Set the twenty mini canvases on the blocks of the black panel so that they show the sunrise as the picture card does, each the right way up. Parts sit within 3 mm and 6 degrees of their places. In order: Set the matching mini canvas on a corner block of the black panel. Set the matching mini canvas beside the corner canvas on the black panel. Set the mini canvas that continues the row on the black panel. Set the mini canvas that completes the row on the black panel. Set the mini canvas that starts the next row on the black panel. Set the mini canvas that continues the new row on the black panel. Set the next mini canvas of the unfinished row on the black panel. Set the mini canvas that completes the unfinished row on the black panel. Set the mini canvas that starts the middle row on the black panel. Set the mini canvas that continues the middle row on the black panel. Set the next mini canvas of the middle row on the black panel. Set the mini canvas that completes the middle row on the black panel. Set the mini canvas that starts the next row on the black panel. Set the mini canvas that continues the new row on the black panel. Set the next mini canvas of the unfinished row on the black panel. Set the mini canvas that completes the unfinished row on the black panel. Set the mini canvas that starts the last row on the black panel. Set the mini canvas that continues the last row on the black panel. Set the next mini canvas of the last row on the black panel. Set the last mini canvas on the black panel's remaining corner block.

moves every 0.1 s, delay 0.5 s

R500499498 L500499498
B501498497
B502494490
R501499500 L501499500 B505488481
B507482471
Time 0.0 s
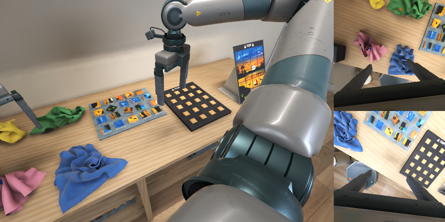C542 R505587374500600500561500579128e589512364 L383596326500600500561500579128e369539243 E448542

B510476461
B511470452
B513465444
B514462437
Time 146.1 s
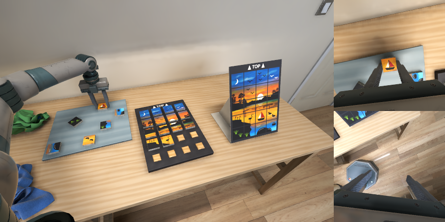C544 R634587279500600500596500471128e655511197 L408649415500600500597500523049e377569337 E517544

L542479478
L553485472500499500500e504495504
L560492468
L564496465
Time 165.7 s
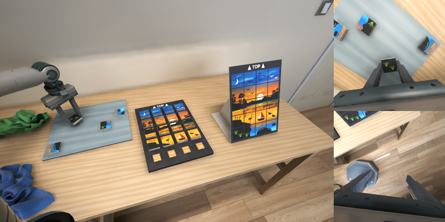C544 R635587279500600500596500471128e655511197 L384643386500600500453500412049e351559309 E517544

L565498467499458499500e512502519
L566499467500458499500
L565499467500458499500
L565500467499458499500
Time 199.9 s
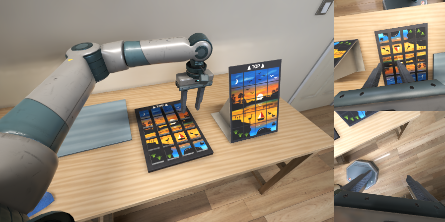C544 R634587279500600500596500471128e654511197 L524615376500600499404500471053e441554362 E517544

hold
hold
hold
hold
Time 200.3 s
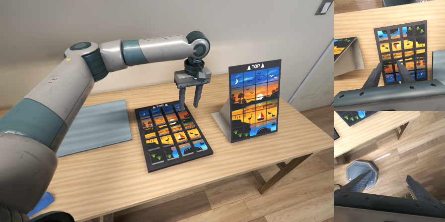C544 R634587279500600500596500471128e654511197 L523615378500600500404500471053e440554362 E517544

hold
hold
hold
hold
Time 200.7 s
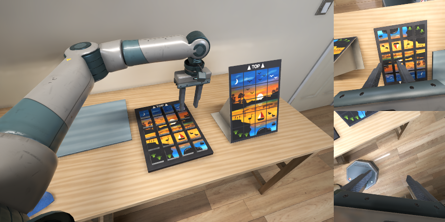C544 R634587279500600500596500471128e654511197 L523615378500600500404500471053e440554362 E517544

hold
hold
hold
hold
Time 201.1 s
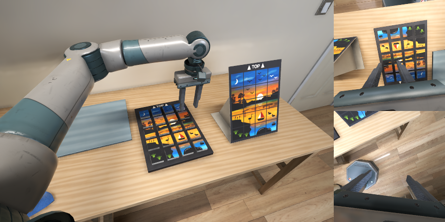C544 R634587279500600500596500471128e654511197 L523615378500600500404500471053e440554362 E517544

done
